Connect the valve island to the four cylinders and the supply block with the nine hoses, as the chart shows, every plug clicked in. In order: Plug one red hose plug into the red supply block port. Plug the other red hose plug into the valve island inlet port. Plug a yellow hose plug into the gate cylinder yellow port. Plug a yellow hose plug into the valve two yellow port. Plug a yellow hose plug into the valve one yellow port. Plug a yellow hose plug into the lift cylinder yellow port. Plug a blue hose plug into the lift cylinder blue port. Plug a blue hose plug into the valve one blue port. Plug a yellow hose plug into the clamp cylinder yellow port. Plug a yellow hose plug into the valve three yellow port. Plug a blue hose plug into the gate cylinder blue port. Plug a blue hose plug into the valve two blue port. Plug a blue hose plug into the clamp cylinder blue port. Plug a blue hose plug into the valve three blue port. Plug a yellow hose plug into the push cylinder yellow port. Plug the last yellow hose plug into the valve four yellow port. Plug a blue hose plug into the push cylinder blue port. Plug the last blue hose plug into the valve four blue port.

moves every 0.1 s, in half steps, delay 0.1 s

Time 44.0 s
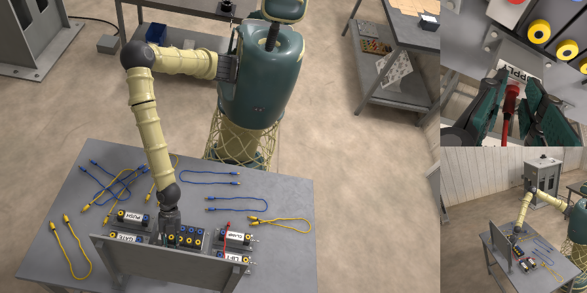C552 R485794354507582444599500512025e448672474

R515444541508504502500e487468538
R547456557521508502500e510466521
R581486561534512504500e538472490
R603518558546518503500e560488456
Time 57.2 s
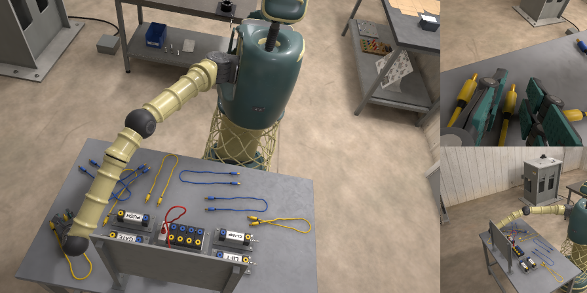C552 R375812388450557566580500560028e449729450

hold
hold
hold
hold
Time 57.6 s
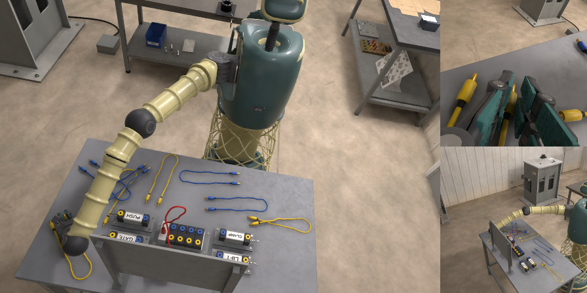C552 R375812388450557566580500560014e449729450

R503466499
R507438499495500497500e483442521
R530434495477500484500e454410546
R552448490461500471500
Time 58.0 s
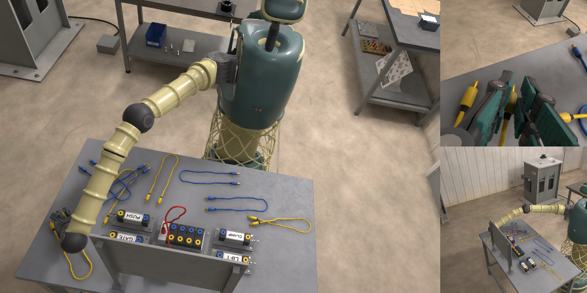C552 R376804388451560563580500561014e448723452

R567464482450502461500
R573476479446502457500
R574478481444502456500e415446612
R573474483444500456500e413466620
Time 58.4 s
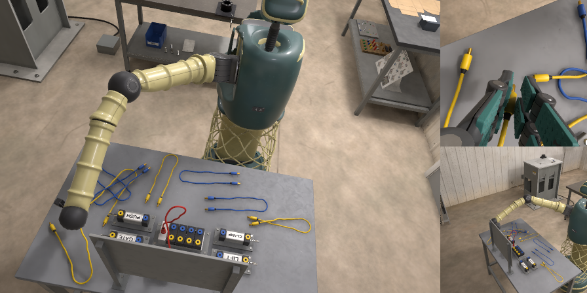C552 R393797383476592531580501560014e429699475

R572470482442500455500e414488622
R575468480442500455500e417510620
R573468481444500456500e422530620
R571470480446502457500e430548608
